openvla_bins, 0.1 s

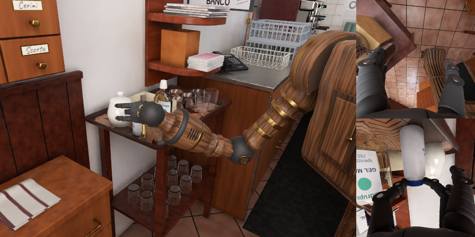R -149 -30 983, -31 -8 95, -95 8 -30, 28, tips 0 -24 144, 23 78 145, 0 21 146, -23 78 145. L 171 270 177, -6 91 42, -21 -42 88, 126, tips 0 76 145, 23 -74 147, 0 -74 147, -23 -74 147. Camera 603, 6 -91 -42

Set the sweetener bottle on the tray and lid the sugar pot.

128 128 128 128 128 128 37 128 115 133 128 128 128 128 148 136 128 128 128 128 128 128 128 128 128 255 128 128 128 128 128 128 128 128 128 128 128 128
